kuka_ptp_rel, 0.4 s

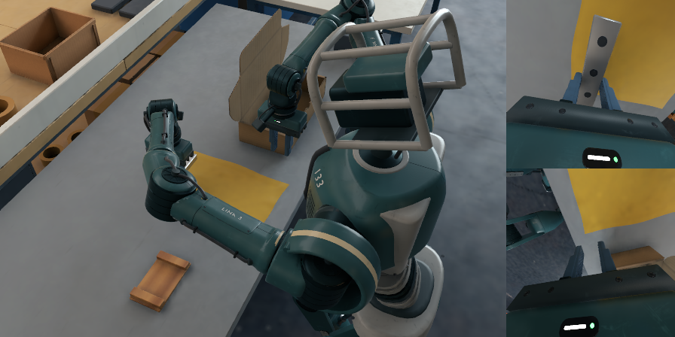R joints 121 52 -107 137 -71 82 -7, 294 -171 142, 0 0 -100, 100 -4 0, 28. L joints 99 0 -108 60 107 -80 -34, 533 -30 70, -1 0 -100, -100 1 1, 34. Torso joints 361. Base. Camera -58 711 1046, 31 -63 -72, -90 -43 -1

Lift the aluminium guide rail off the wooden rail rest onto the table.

R: PTP_REL {A1 0.00, A2 -0.16, A3 0.02, A4 -0.04, A5 0.03, A6 -0.01, A7 0.10}
L: PTP_REL {A1 -4.63, A2 -11.42, A3 1.06, A4 -19.20, A5 -0.77, A6 -2.45, A7 -6.60}
L: GRIP(19.8)
